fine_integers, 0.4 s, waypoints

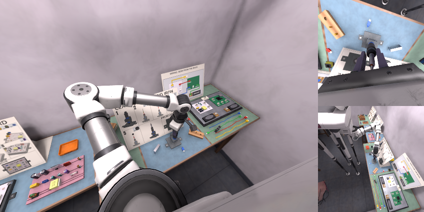R 529 -218 139, 0 1 -100, -60 80 1, 30. Base. Camera 247 -24 682, 67 -21 -71, -30 -95 0
52886,-21840,13879,-9860,29801,106,2972,0,0,0

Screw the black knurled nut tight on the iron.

52929,-21861,13888,5147,30959,99,0,-15,-12,0
